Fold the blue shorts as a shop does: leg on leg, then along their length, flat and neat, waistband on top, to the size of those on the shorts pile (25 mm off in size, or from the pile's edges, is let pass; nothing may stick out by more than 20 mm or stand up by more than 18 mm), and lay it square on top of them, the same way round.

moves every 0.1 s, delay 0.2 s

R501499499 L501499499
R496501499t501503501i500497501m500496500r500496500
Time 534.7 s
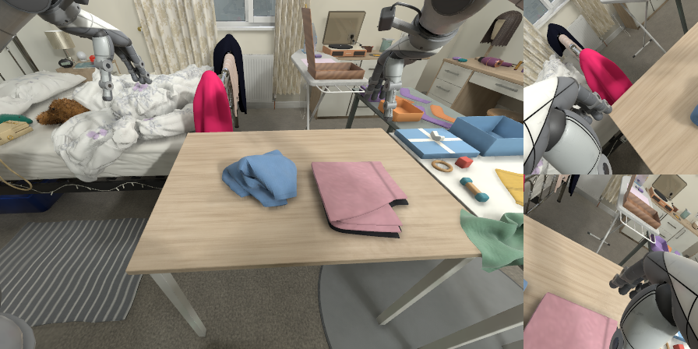C540 R567546368500600500516500599104t509490633i525612635m507613635r489613631e628528295 L423538374500600500484500401104t509510633i525388635m506387635r489387631e368544305

R487505500t501507501i500493501m500493500r500493500
R477511501t502510500i500490500m500490500r500490500 L500499498
R469517502t502510500i500490499m500490500r500490500
R465522503t502509500i500491499m500489500r500490500
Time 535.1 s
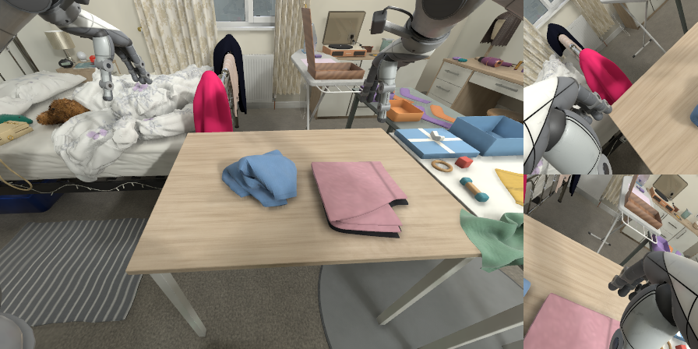C540 R563547368500600500516500599095t510495634i525606636m506607635r489607631e626528296 L423538374500600500484500401104t509510633i525388635m506387635r489387631e368544305

R465523503t501509500i500491500m500489500r500490500
R466525503t502510500i500490500m500489500r500489500
R468527503t502510500i500494500m500495500r500495500
R470530503t501503500i500495500m500495500r500495500
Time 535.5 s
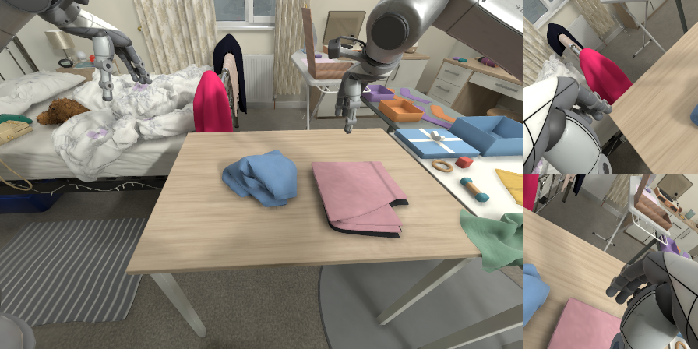C540 R549557370500600500516500599069t512508634i525594635m506593635r489594631e619531303 L423538374500600500484500401104t509510633i525388635m506387635r489387631e368544305

R473531503t501503500i500496500m500496500r500496500
R476533502t500503500m500498500
R478535502t501513498i500493499m500496499
R481538502t500501500i500499500m500499500e486526511
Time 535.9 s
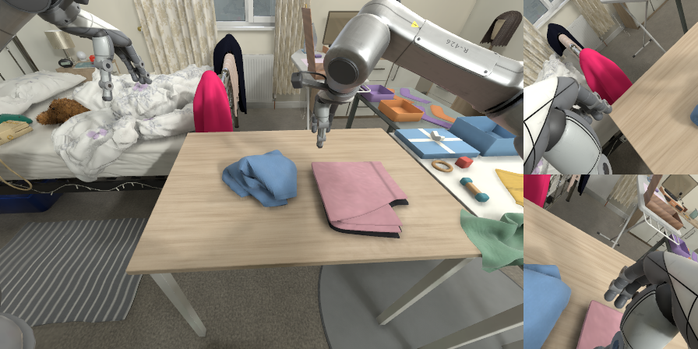C540 R536570372500600499516500599056t513514634i525586635m506586635r489587631e611536310 L423538374500600500484500401104t509510633i525388635m506387635r489387631e368544305

R484539501i500501500
R489541501
R493541501m500501500
R495536501
